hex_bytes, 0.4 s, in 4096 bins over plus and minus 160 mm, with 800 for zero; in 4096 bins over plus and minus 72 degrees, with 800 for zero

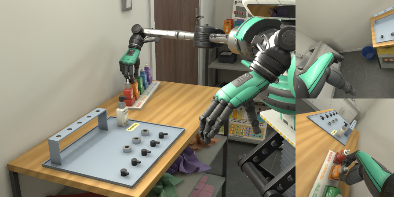R -83 532 1710, 1 100 1, -45 1 -89, 25, tips 15 26 125, 24 66 126, 7 66 126, -10 40 66, -22 40 59. L 165 362 766, 0 100 0, 99 0 15, 96, tips 15 12 123, 21 -106 124, 4 -106 125, -13 -107 122, -28 -104 102. Base. Camera 636, -1 34 94, 100 3 0

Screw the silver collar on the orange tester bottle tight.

8027F58027FF805991EB780B89F7C47EE7D07EA7F47D67DE8008007D980C7FF7E9800800800800800800000800800800800800800800800800800800800800800800800800800
